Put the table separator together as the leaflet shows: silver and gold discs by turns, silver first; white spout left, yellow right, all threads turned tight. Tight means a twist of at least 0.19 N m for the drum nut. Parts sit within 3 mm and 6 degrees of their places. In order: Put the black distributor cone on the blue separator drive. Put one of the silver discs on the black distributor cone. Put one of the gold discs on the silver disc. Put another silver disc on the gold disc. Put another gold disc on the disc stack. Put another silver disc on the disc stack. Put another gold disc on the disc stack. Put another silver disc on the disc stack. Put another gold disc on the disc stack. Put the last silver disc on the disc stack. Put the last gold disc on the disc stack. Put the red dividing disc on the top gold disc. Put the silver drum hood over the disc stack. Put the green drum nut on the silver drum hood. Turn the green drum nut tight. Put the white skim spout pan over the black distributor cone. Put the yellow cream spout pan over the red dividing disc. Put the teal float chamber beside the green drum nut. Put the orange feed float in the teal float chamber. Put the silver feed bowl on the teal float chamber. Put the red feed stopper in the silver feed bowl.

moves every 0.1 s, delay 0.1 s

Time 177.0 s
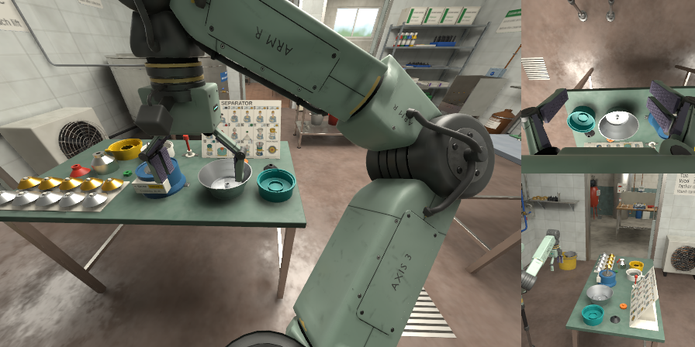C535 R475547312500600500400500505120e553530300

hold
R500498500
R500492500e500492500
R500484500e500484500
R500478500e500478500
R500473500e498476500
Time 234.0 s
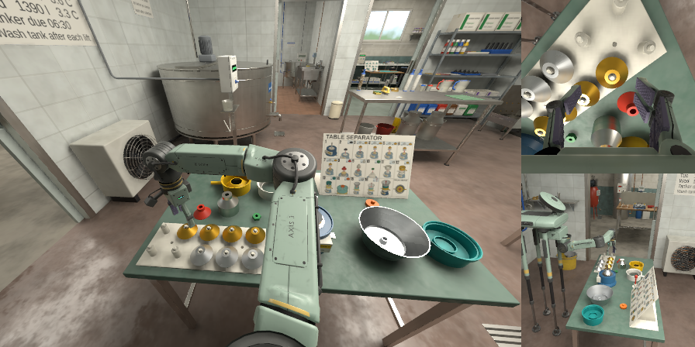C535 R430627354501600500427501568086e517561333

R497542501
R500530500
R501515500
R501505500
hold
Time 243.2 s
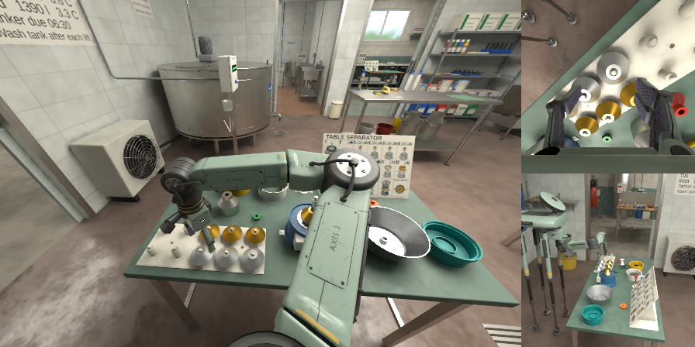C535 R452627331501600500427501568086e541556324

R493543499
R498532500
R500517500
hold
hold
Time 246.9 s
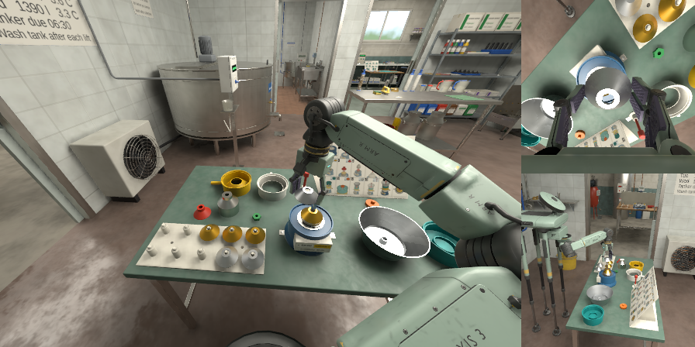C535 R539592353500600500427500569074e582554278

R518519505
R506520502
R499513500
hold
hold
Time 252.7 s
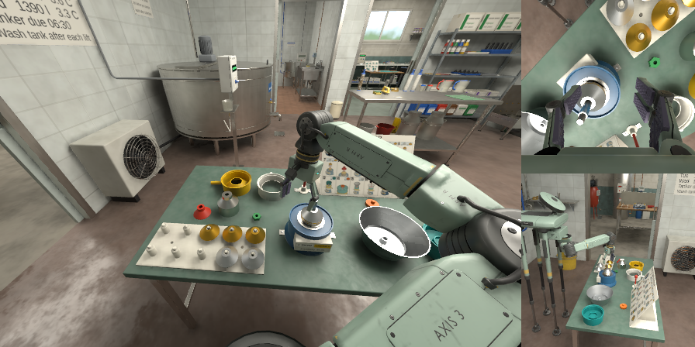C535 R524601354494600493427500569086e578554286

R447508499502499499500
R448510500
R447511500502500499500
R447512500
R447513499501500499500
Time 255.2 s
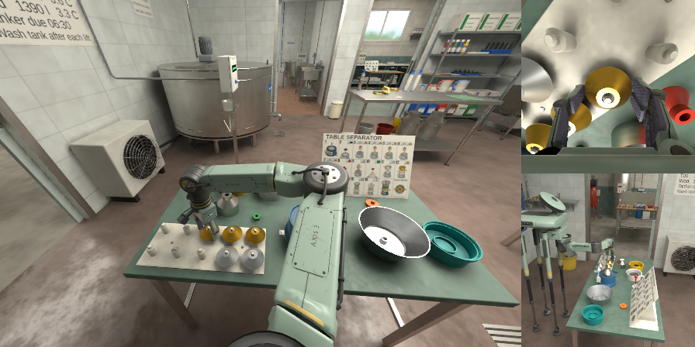C535 R451641353500600500427500568074e537566328

hold
R500500500500500500493
R500500500500500500504
R500493500
R500480500
R503465500
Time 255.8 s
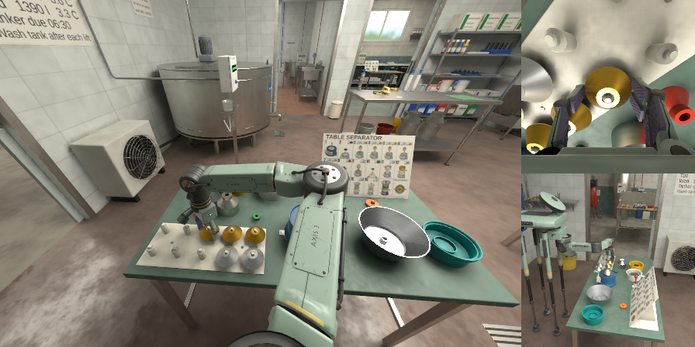C536 R451639353500600500427500568074e537564327

R508454500
R517451500
R527454500
R537461501
R543467501
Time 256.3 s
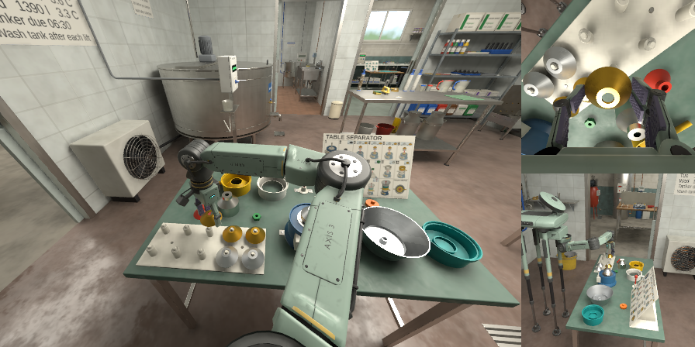C535 R460616353500600501427499568074e547553319

R547473500
R549476500
R551479501
R552482501
R554484501
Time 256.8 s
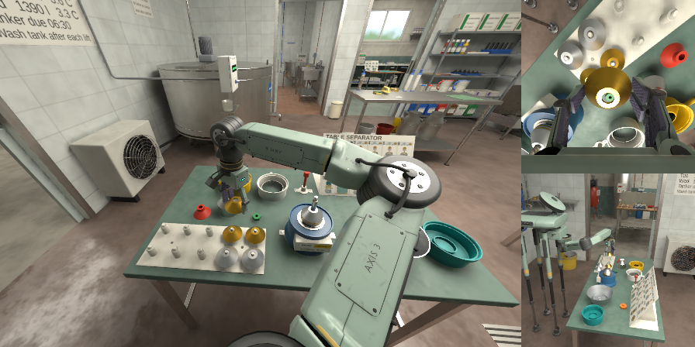C535 R485602353499600500427499568074e564551304

R553486500
R555487500
R554488501
R554489501
R555490501
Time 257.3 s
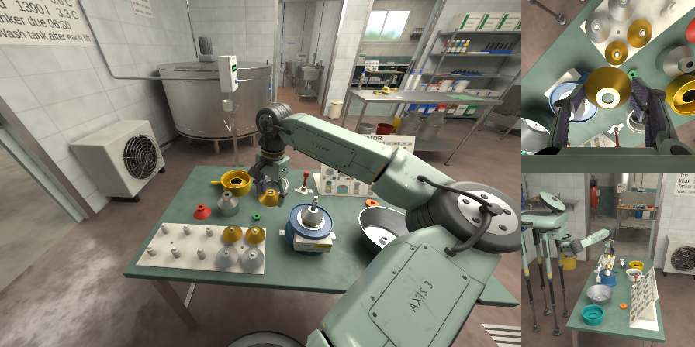C535 R514595354499600500427500568074e576553289

R555493500500501499500
R555495501
R548502500e510504479
R538510501e507497480
R524517501e504494484
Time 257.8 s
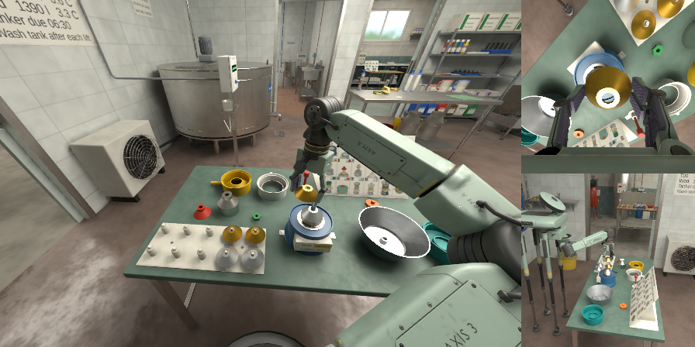C535 R539592354499600500427500568074e582556279

R511520500e503499491
R502517500
hold
hold
hold
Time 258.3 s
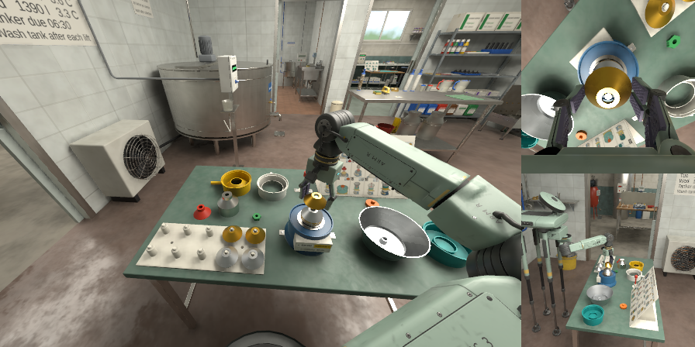C535 R545600355500600500427500568074e584555275

R500503500
R500506500
R500509500
R500510500
R500510500
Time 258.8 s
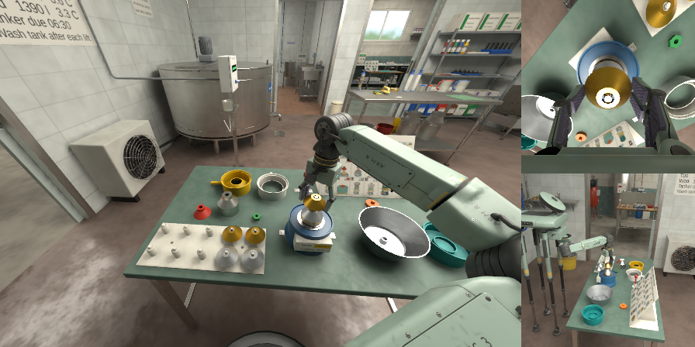C535 R545603355500600500427500568074e584557275

R500510500
R500507500
hold
hold
hold
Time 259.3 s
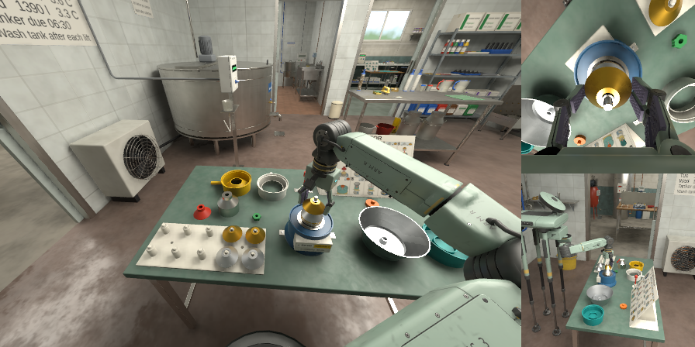C535 R545606355500600500427500568074e585558274

R500511500
R500522500
R500525500
R500518500
R500509500
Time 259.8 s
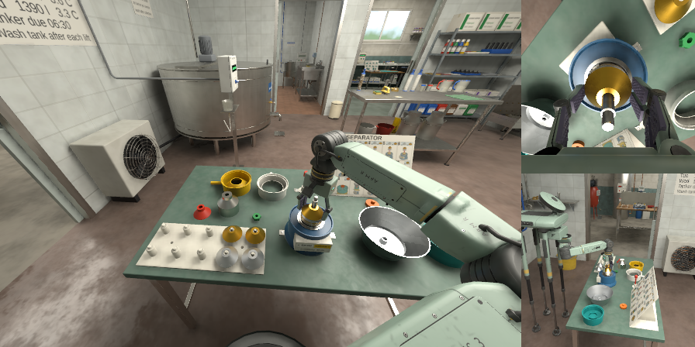C535 R545615355500600500427500569074e586563274

R500503500
hold
hold
R500500500500500500512
hold
hold
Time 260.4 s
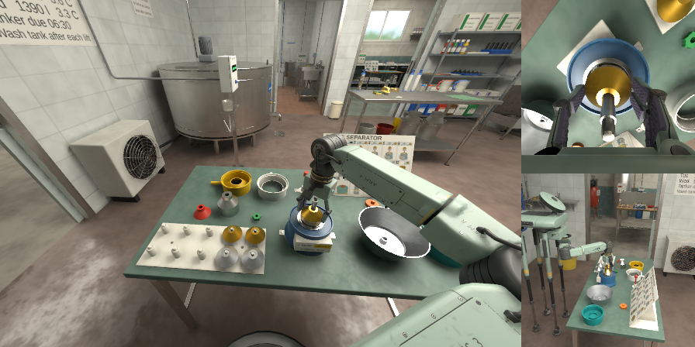C535 R545616355500600500427500569080e586563274

hold
hold
hold
R500493500
R500480500
R494468498
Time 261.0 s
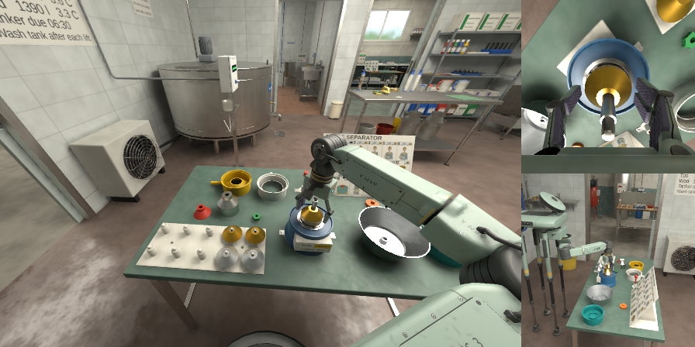C536 R545614355500600500427500569086e585561274

R484462495
R470466490
R458480486
R451492484
R448499483
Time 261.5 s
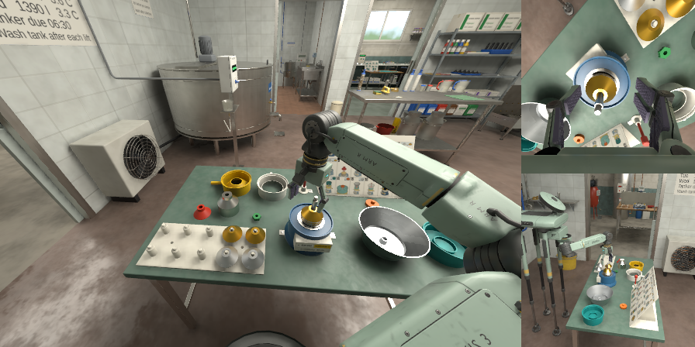C535 R531599350500600500427500569086e582552278

R449504482
R448508482e489491517
R449510483e487491519
R449512483e487502527
R450515483e487512533
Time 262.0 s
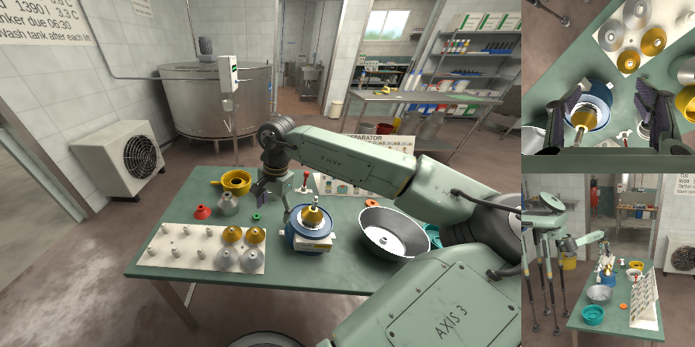C535 R505602340501600500427500569086e575549288

R451518484500499501500
R453523484
R455527485
R462533487
R469540489
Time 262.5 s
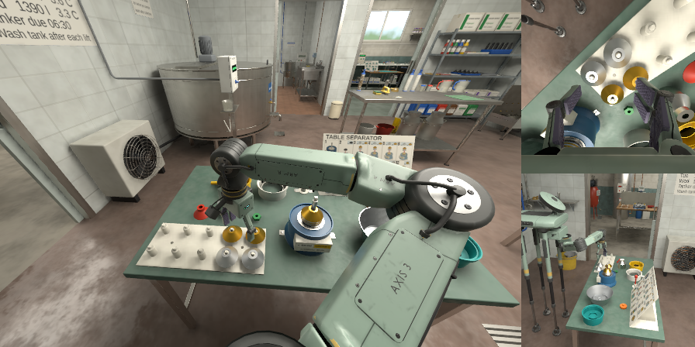C535 R480614332501600500427500568086e564551304

R478546493
R488549496
R495546498
R499536499
R500521500
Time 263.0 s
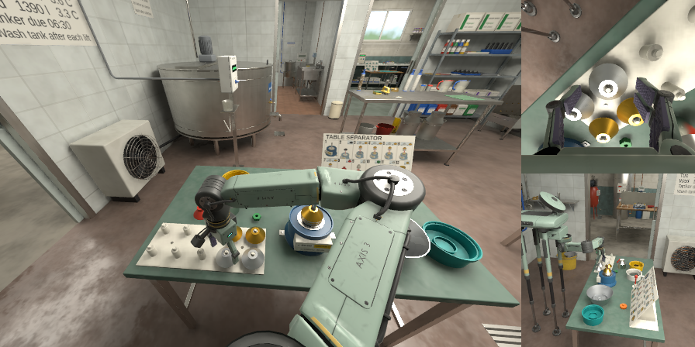C536 R472635329501600500427501568086e559559312

R500509500
hold
hold
hold
R501500500500500500484
hold
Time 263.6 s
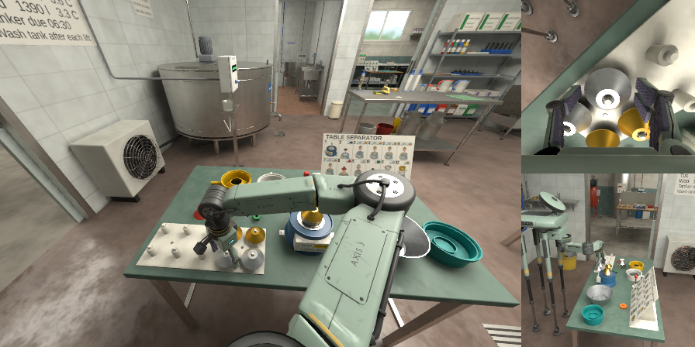C535 R472641329500600500427500568086e559561313

R500500500
hold
hold
hold
R500493500500500500494
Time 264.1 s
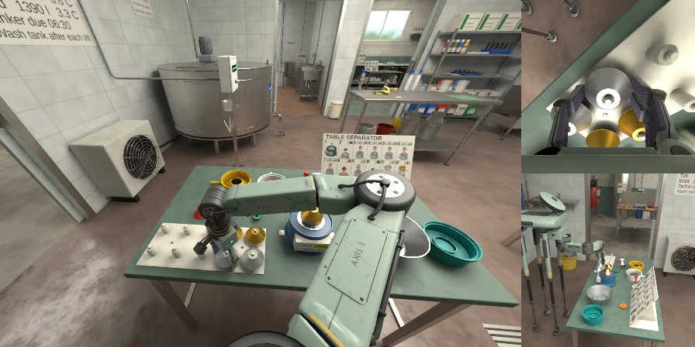C535 R472641329500600500427500568074e559561313

R500480501
R502466501
R506456502
R513452504
R522453507
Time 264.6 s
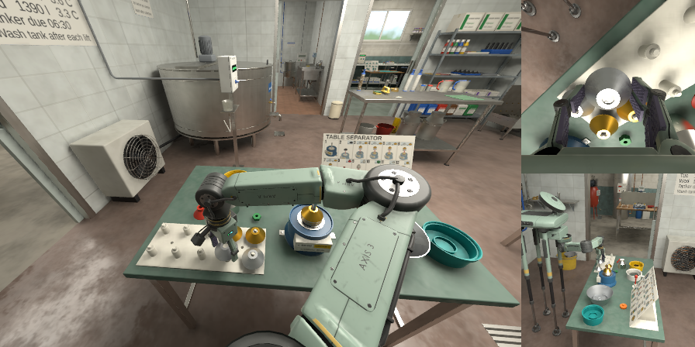C535 R473626329500600501427499568074e562554308

R531459510
R538463513
R542469514
R545474516
R547478517
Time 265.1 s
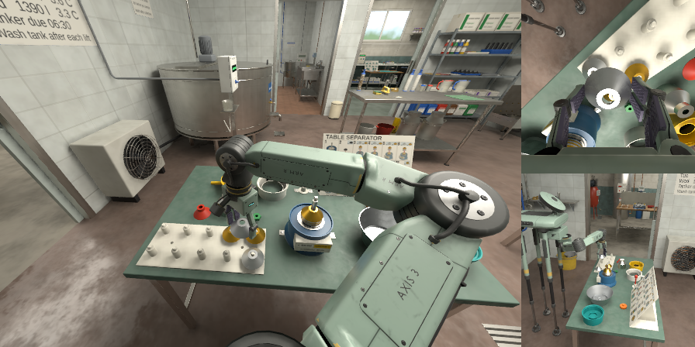C535 R491606336499600500427499568074e573551293

R549480517
R550483516
R549485516
R551486517500501499500
R551487518
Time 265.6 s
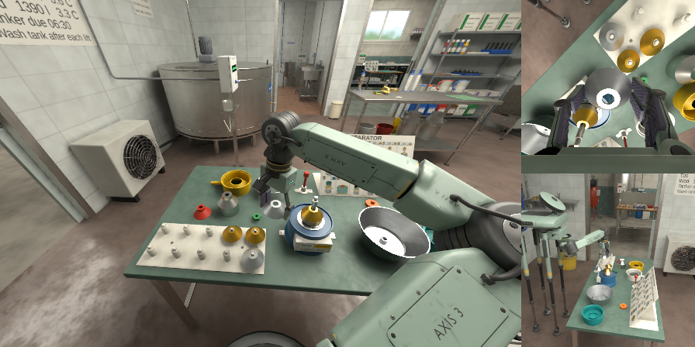C535 R516596344499600500427500568074e580554282

R551490518
R550493517
R544501515e504503491
R534510512e502496490
R522518508e501493491
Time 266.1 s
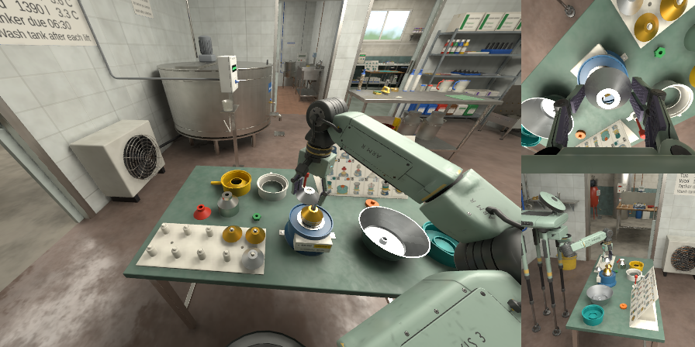C535 R541593353499600500427500568074e583555276

R509520503e502499494
R502516501
R499508500
hold
hold
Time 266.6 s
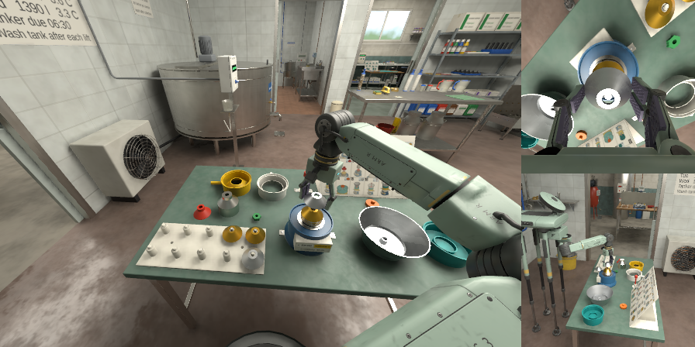C535 R545600354500600500427500568074e584556274

hold
R500503500
R501506500
R501509500
R500510500
